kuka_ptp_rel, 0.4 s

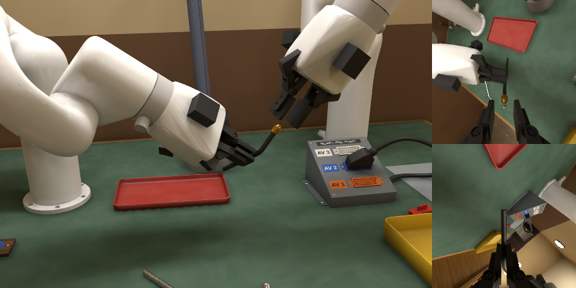R joints 105 -47 -98 169 -67 -8 -152, 286 -38 961, 5 81 -59, -66 47 59, 7. L joints 27 -20 6 145 44 54 -166, 325 35 1038, -15 -53 -83, -17 85 -51, 30. Camera 891 -279 1214, -89 30 -35, 33 95 -2

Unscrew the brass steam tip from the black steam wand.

R: GRIP(0.0)
L: PTP_REL {A1 1.04, A2 1.87, A3 0.92, A4 0.64, A5 1.77, A6 -2.83, A7 -0.85}
